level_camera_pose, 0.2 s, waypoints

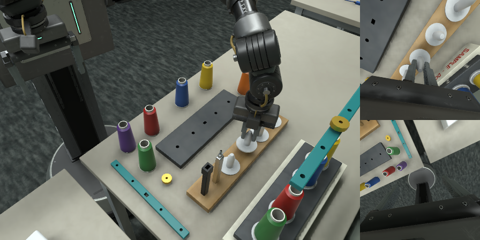R -276 383 468, 0 100 0, -82 0 -57, 110. L 197 621 496, 1 100 0, 94 -1 -34, 19. Base. Camera 715, 0 75 67, 100 0 0
R431596367500600500418500443110 L549655374501600500594499466019 B500500500

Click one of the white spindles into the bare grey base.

L549653379501600500593499462009
